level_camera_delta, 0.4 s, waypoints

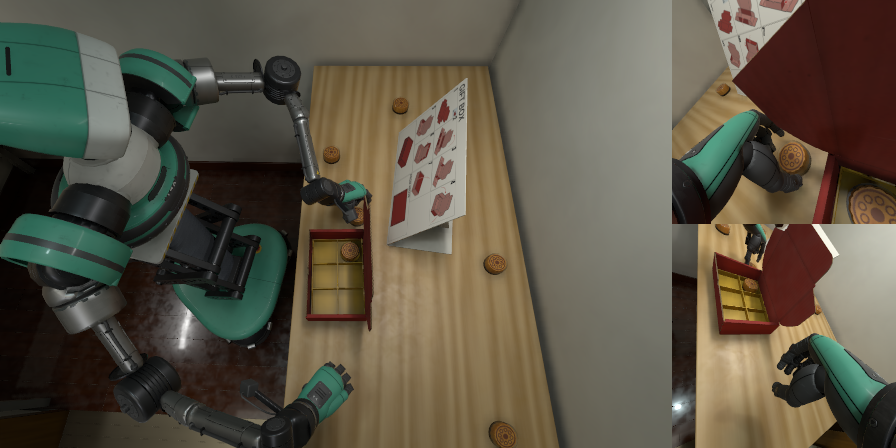R -52 829 -17, 1 100 0, 67 0 74, 20, tips 15 29 124, 21 64 125, 4 64 125, -13 65 122, -27 67 109. L 37 926 446, 11 99 -12, -72 -1 -69, 45, tips 15 -5 125, 15 -87 125, 6 -44 74, -10 -40 66, -22 -39 59. Base. Camera 1758, -3 92 40, 100 3 0

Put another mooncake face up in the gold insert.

R500500500500500500501t500499500i500500500m500500500r500500500l500500500 L500519500500500499489t500491500i500509500m500500498r500499498l501500498 B500500500
